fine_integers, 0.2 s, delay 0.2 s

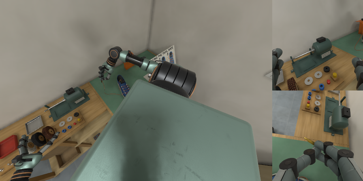R 523 -346 1111, 39 45 -80, 92 -22 33, 0, tips 0 -2 145, 12 2 148, -12 2 146. L 589 133 1075, 62 -76 -19, -78 -58 -20, 126, tips 0 75 145, 12 -74 147, -12 -74 147. Base. Head -62 57. Camera 86 -63 1649, 25 -48 -84, -89 -46 0
52277,-34621,111142,-21882,-18993,-9596,0,0,-174,14541,1151,217,14768,-1152,200,14600,58856,13327,107491,18296,-11207,16637,12610,0,7515,14544,1152,-7409,14653,-1152,-7409,14653,0,0,0,-10894,9985

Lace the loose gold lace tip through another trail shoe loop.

48629,-31627,103853,-17818,-23223,-10443,40,0,1909,13253,1151,-1670,13765,-1151,-1230,13856,58870,13328,107486,18284,-11200,16652,12610,0,7515,14544,1152,-7410,14652,-1151,-7410,14652,1,2,0,-10873,9990
